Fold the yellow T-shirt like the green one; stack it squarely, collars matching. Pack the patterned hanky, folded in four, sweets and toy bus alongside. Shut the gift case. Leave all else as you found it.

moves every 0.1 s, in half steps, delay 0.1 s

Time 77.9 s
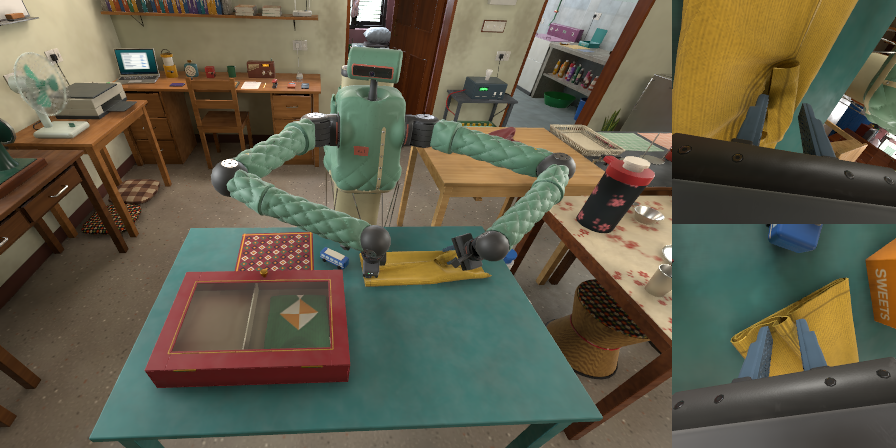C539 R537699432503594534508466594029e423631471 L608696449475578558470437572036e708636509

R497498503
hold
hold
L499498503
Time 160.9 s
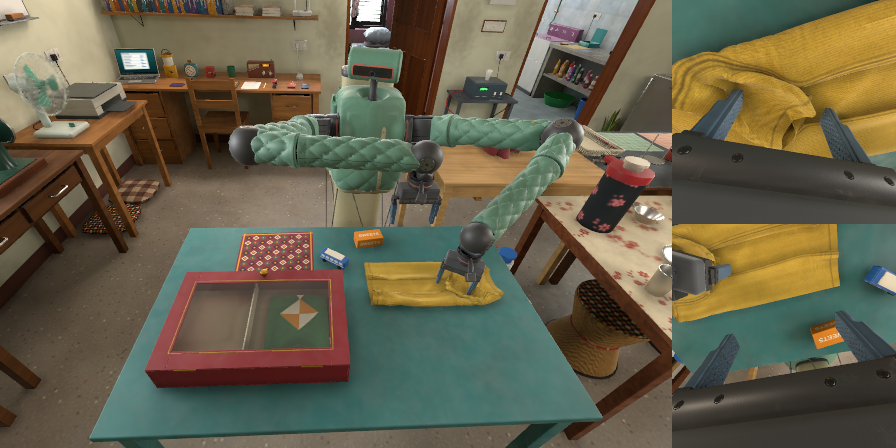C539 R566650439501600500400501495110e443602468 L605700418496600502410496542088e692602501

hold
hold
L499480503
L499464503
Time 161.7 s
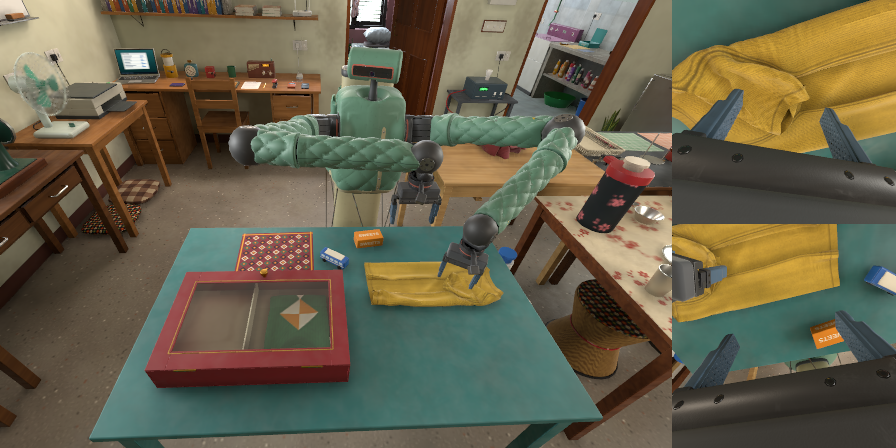C539 R566650439501600500400501495110e443602468 L605692418495600502410495544089e693599503

L540438519497532499500e523494524
L540436519499534496504
L540436519499532496500
L539434517499532496504
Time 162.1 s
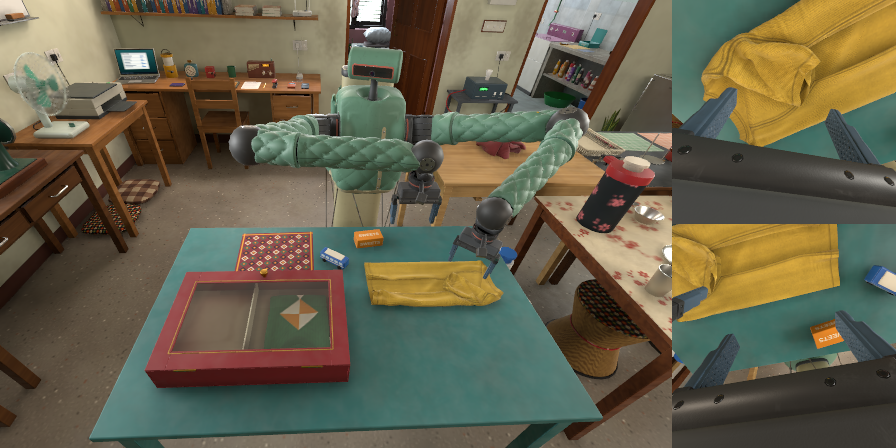C539 R566650439500600500400501495110e443602468 L615677422497600501424497565101e701595512

L539440517499532498500e519494525
L539436517497532499505
L540436519497532497500
L537438517499530496500
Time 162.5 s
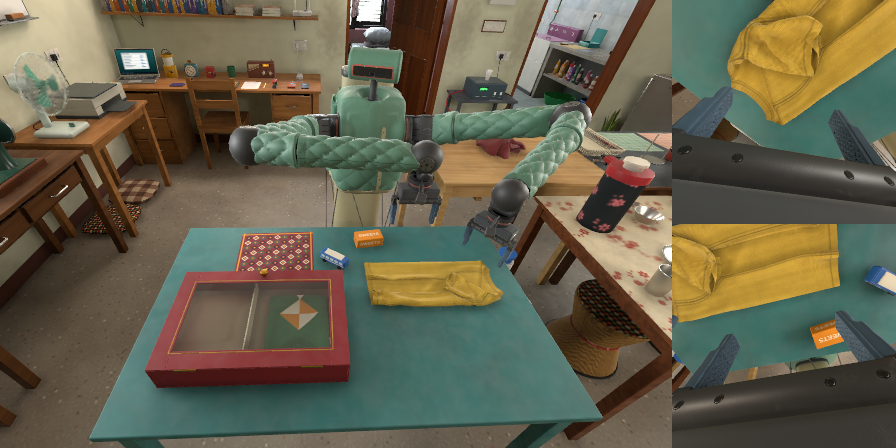C539 R566650439501600500400501495110e443602468 L622667425498600500439499579110e705593518

L521462512499518498500
hold
hold
hold
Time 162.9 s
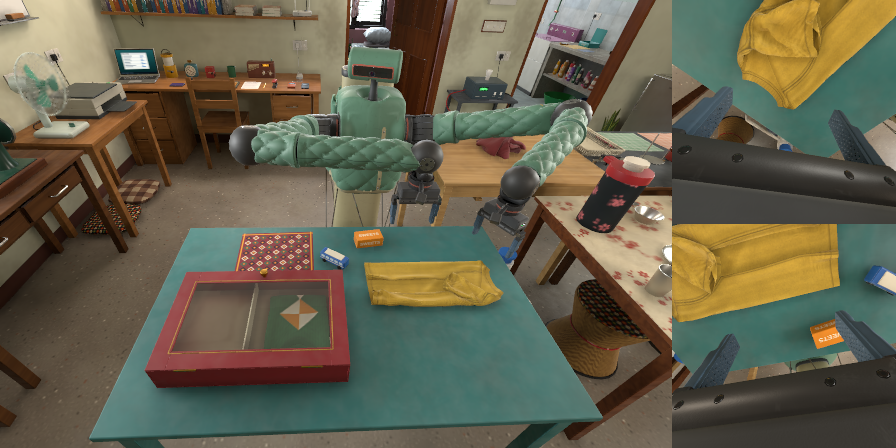C539 R566650439501600500400501495110e443602468 L626660427500600500448500585110e708593523

hold
B503500500
B509499500
B515497500
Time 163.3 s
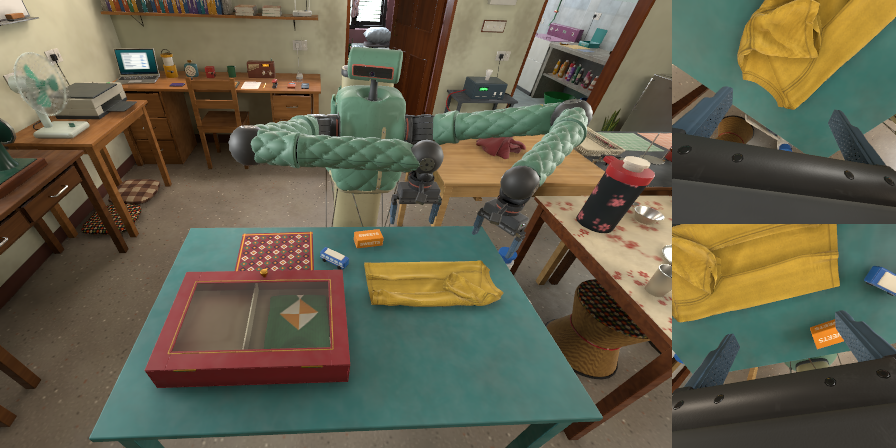C539 R566650438501600500400501495110e443602468 L626660426500600500448500585110e708593523

B520496500
B524496500
B528495500
B529495500
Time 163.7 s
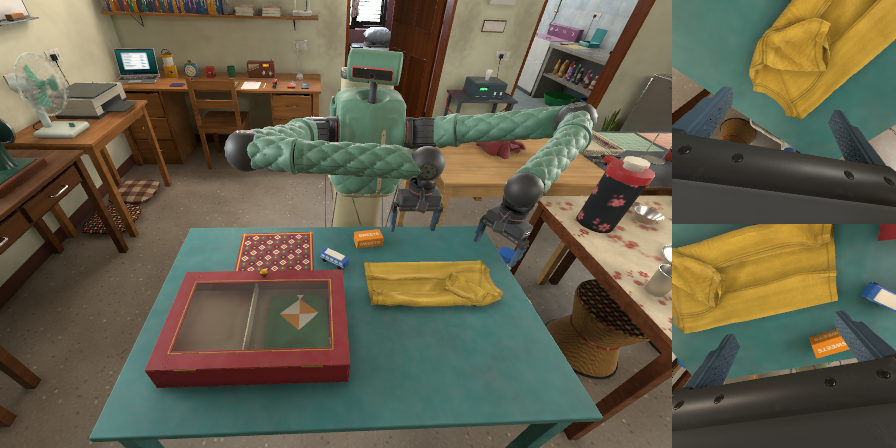C539 R564650427501600500400501495110e441602457 L625661415500600500448500585110e707593512

B530495500
B529495500
B527495500
B523496500
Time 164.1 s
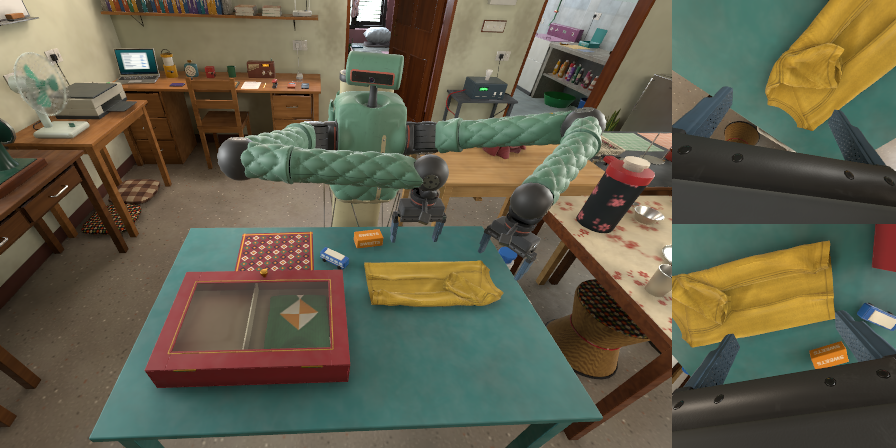C539 R563650417500600500400501495110e440602448 L624661405500600500447500585110e706593503

B518497500
B512498500
B506499500
hold
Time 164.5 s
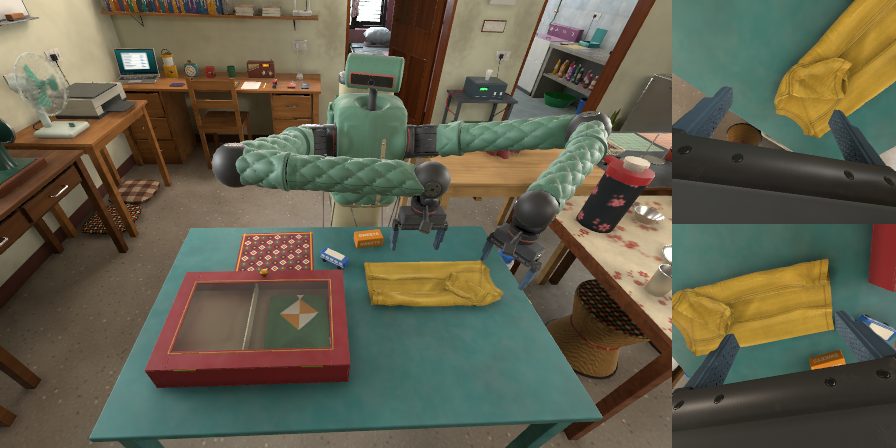C539 R563650410500600500400501495110e439602440 L623661398500600500448500585110e705593495

hold
hold
hold
hold
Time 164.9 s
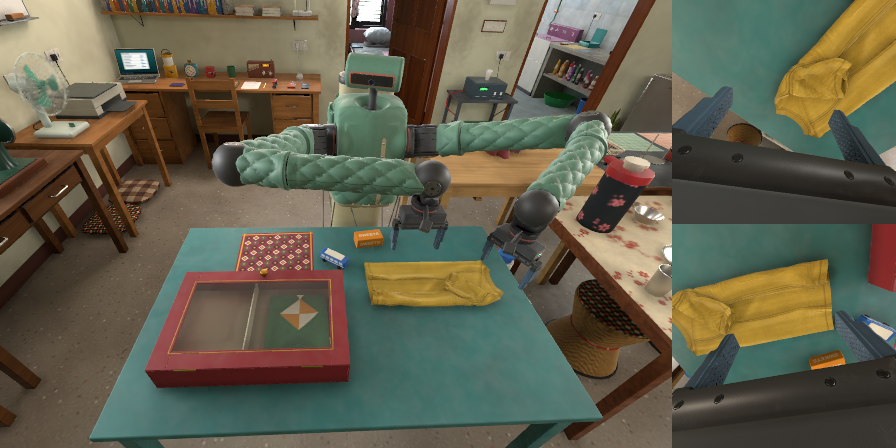C539 R563650410501600500400501495110e439602439 L623660398500600500448500585110e705593494

hold
Re506506494 Le494502487
Re506502494 Le494498487
Re506500492 Le495494485
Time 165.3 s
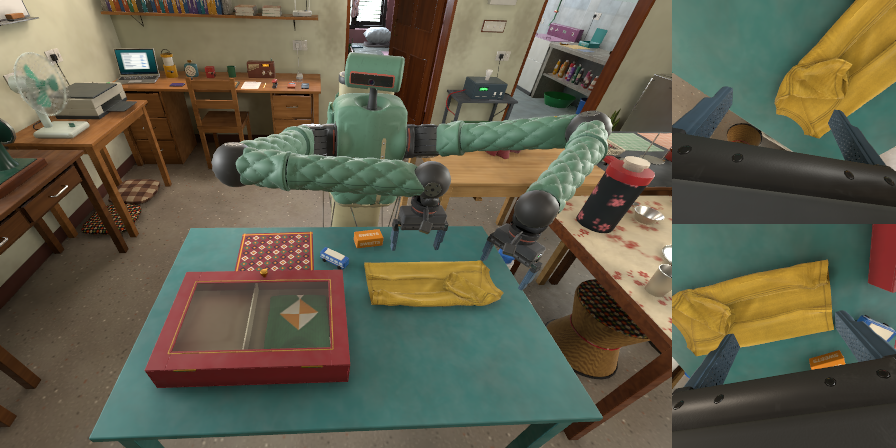C539 R563650410501600500400501495110e439601439 L623660398500600500448500585110e705592494

hold
Re506498492 L499498503e495492485
R497500503e506496492 Le495490485
Re506490492 Le494484483
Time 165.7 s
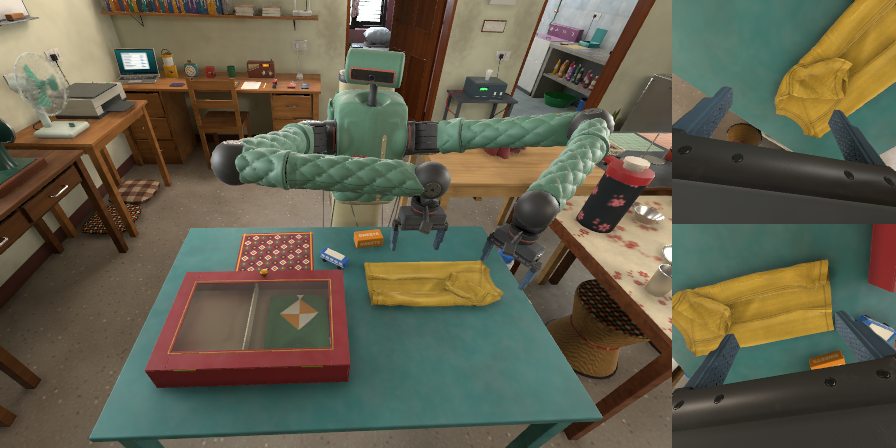C539 R563650410500600500400500495110e439600439 L623661398500600500448500585110e705591494

Re506494492 Le494486483
Re508492491 L498498501e494484481
Re507490489 Le494482481
R499498503e507488489 Le494480481
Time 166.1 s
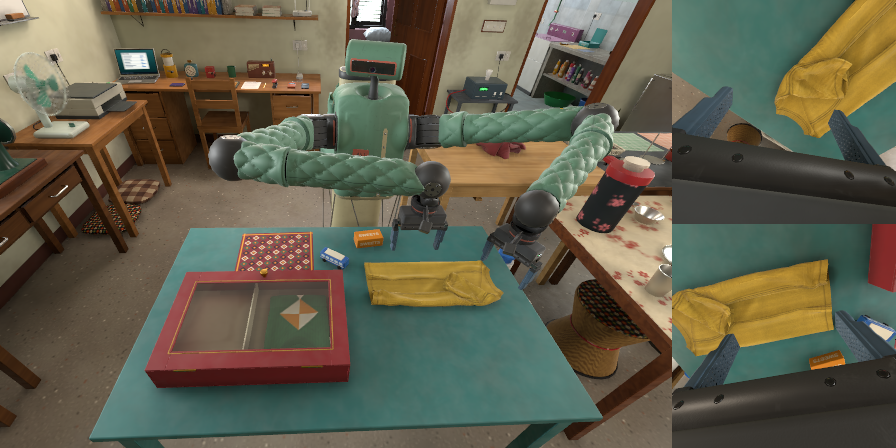C539 R562650410500600500400500495110e439595438 L623661398500600500447500585110e706585492

Re508488491 Le494480481
Re508488491 Le494480481
Re506490492 Le494480481
Re508490491 Le493480479
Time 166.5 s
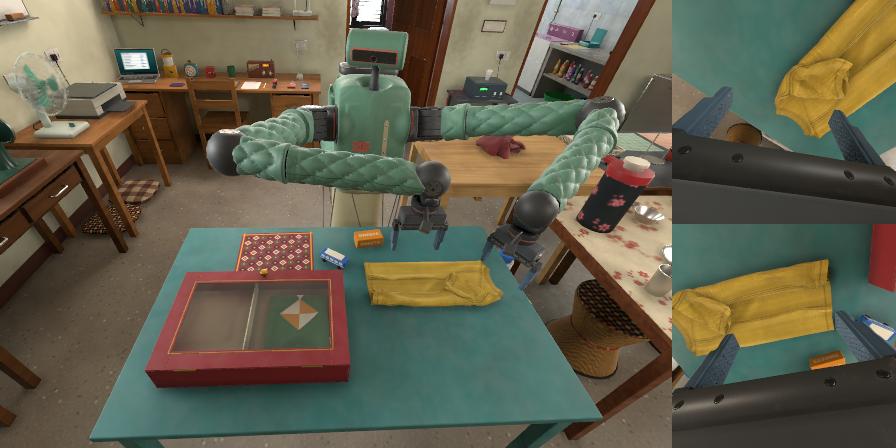C539 R563650410500600500400500495110e439591437 L623661398500600500448500585110e706580491

Re508488491 L497498503e493480479
Re508486491 Le491478480
Re508488491 Le491480480
Re508490491 Le491482480
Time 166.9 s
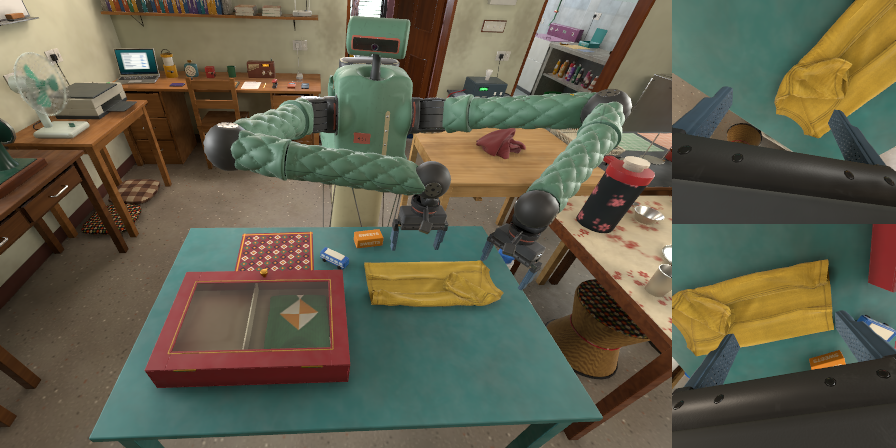C539 R563650410500600500400501495110e439588436 L623661398500600500448500585110e706575490

Re508488491 Le491480480
Re508488491 Le491480478
Re508488491 Le491480478
Re510486492 Le489478478
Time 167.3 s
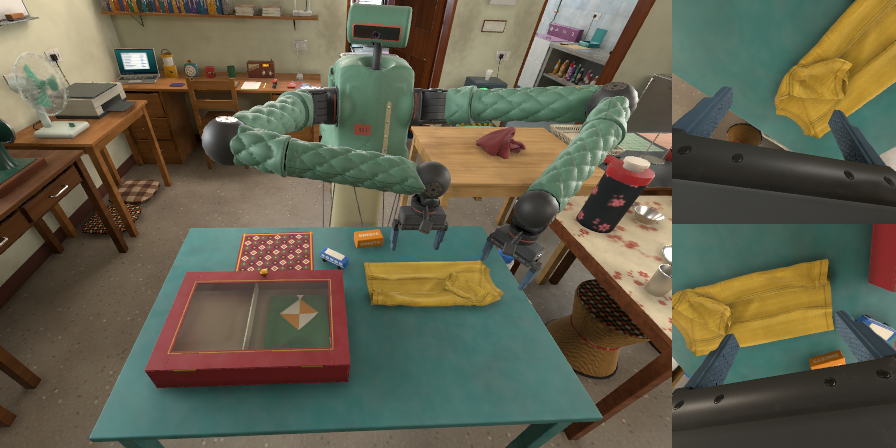C539 R563651410500600500400500495110e439583435 L623661398500600500448500585110e706570488

Re510488492 Le489482478
Re510490492 Le489482478
Re510488492 Le489480478
Re510488492 Le489482478
